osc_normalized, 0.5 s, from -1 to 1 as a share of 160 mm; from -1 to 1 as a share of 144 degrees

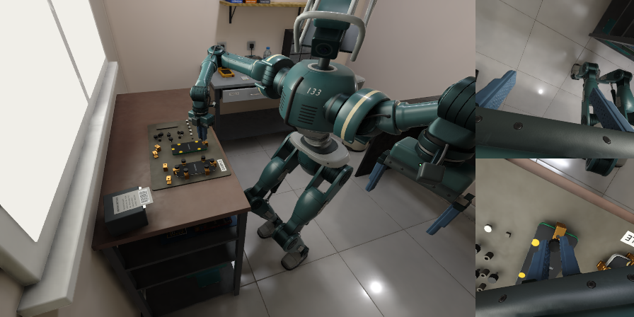R 372 -300 62, -1 0 -100, -40 92 0, 16. L 305 464 318, 0 0 -100, 0 -100 0, 110. Base. Camera 737 529 649, -44 -64 -62, -84 54 4

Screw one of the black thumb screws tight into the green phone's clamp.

[-0.010, 0.023, -0.001, 0.000, -0.001, 0.034, 0.85, 0.000, 0.000, 0.000, 0.000, 0.000, 0.000, -1.00, 0.000, 0.000, 0.000]
